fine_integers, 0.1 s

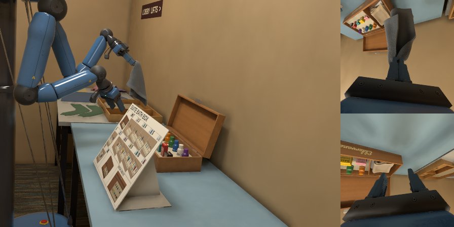R 405 -78 1010, 53 36 -77, -56 83 0, 57. L 525 180 1223, 64 -46 -62, 59 81 0, 5. Base. Camera 65 -1679 1344, 36 91 -20, 93 -34 11
40546,-7832,101004,-7193,23550,2601,5727,52548,17965,122305,6999,21446,-3371,530,0,0,0

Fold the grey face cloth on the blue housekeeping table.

40551,-7833,101000,-7193,23550,2601,5727,52522,17964,122343,6984,21441,-3367,466,-6,-10,-2
